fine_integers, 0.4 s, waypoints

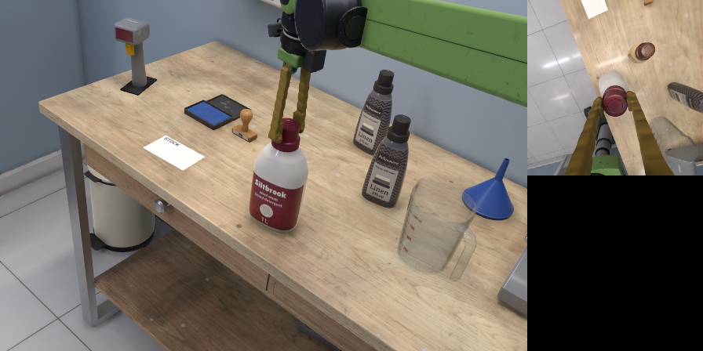R 698 -347 224, 0 0 -100, -10 -99 0, 42. Camera 209 386 762, 47 -65 -59, -76 -64 11
69825,-34698,22386,-31361,1597,36,4224

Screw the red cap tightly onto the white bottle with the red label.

70028,-34761,21706,-31349,1960,54,3260
